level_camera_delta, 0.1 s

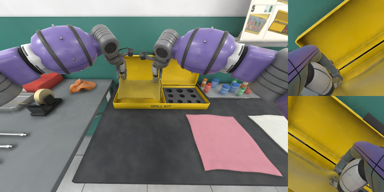R 62 256 466, 0 100 2, 1 -2 100, 0, tips 18 44 121, 19 61 126, 5 59 125, -12 54 122. L -112 244 471, 0 100 2, -1 2 -100, 0, tips 19 -51 120, 22 -58 126, 5 -52 124, -12 -49 122. Base. Head 0 38. Camera 410, 0 62 79, 100 0 0

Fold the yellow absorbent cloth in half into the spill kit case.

R500500500500500500499t504533479i501473488m500488494r500500500 L500500500t503472481i496527486m500509495r500500500 B500500500
